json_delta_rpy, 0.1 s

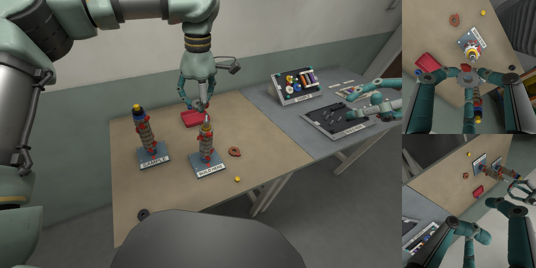R 455 -318 311, 30 64 -70, 30 64 71, 60, tips 0 28 102, 37 21 147, -37 22 147. L 505 67 273, 0 0 -100, -93 -37 0, 41, tips 0 27 146, 26 -15 146, -24 -15 146. Base. Head 7 45. Camera 106 8 550, 70 9 -71, 13 -99 0

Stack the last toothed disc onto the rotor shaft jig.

{"left": {"position": {"x": -2.4, "y": -5.1, "z": -0.2}, "rotation": {"roll": 0.1, "pitch": 0.1, "yaw": -1.2}, "grip": 0.18}}
